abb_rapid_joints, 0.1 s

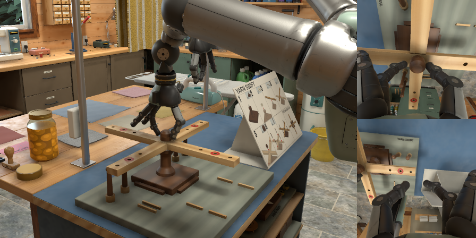R joints 141 38 -140 96 -72 35 -134, 549 -331 301, 1 0 -100, 0 -100 0, 28, tips 0 -24 145, 23 102 130, 0 22 146, -23 101 130. L joints 107 -10 -110 65 -75 25 155, 561 -97 178, 0 -1 -100, -98 18 -1, 38, tips 0 28 145, 23 -97 134, 0 -27 146, -23 -102 129. Torso joints 809. Base. Camera 126 819 548, 38 -87 -31, -92 -40 2
T_ROB_R: MoveAbsJ [140.8,38.5,-140.4,96.1,-72.3,35.2,-133.8], vmax, fine, tool0;
T_ROB_R: g_MoveTo 27.8;
T_ROB_R: Set_thumb [0.0,-23.8,144.9];
T_ROB_R: Set_index [23.0,101.5,130.2];
T_ROB_R: Set_middle [0.0,21.7,146.2];
T_ROB_R: Set_ring [-23.0,101.3,130.4];
T_ROB_L: MoveAbsJ [107.1,-9.9,-110.4,64.8,-75.0,24.9,154.9], vmax, fine, tool0;
T_ROB_L: g_MoveTo 37.7;
T_ROB_L: Set_thumb [0.0,28.5,145.0];
T_ROB_L: Set_index [23.0,-97.4,133.8];
T_ROB_L: Set_middle [0.0,-26.9,146.3];
T_ROB_L: Set_ring [-23.0,-102.4,129.4];
Set_torso [809.0];
Set_base [0.0,0.0,0.0];

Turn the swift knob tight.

T_ROB_R: g_MoveTo 28.3;
T_ROB_R: Set_thumb [0.0,-23.3,145.1];
T_ROB_R: Set_index [23.0,103.2,129.3];
T_ROB_R: Set_middle [0.0,22.9,146.6];
T_ROB_R: Set_ring [-23.0,103.1,128.7];
T_ROB_L: MoveAbsJ [107.6,-10.0,-111.2,64.8,-74.4,25.7,150.4], vmax, fine, tool0;
T_ROB_L: g_MoveTo 30.1;
T_ROB_L: Set_thumb [0.0,24.9,145.0];
T_ROB_L: Set_index [23.0,-102.8,129.0];
T_ROB_L: Set_middle [0.0,-23.2,146.3];
T_ROB_L: Set_ring [-23.0,-102.3,129.5];
Set_base [0.1,0.0,0.0];
